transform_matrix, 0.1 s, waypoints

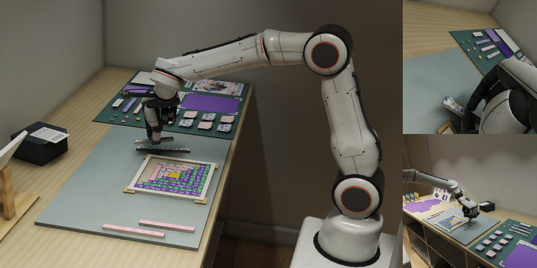R 664 -125 53, -1 -1 -100, 54 -84 0, 1, tips 24 49 155, 26 79 157, 9 64 89, -14 60 80, -31 60 72. Base. Camera 100 1226 782, 26 -86 -43, -95 -32 6
matrix: 0.844 0.536 -0.014 0.664 0.536 -0.844 -0.014 -0.125 -0.019 0.004 -1.000 0.053; gripper: 0.001; thumb: 0.024 0.049 0.155; index: 0.026 0.079 0.157; middle: 0.009 0.064 0.089; ring: -0.014 0.060 0.080; little: -0.031 0.060 0.072
base: 0.000 0.000 0.000

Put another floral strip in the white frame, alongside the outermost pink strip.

matrix: 0.456 0.890 -0.009 0.646 0.890 -0.456 -0.004 -0.064 -0.008 -0.006 -1.000 0.052; gripper: 0.000; thumb: 0.025 0.055 0.152; index: 0.027 0.073 0.154; ring: -0.015 0.061 0.079; little: -0.030 0.059 0.073
base: 0.000 0.001 0.000
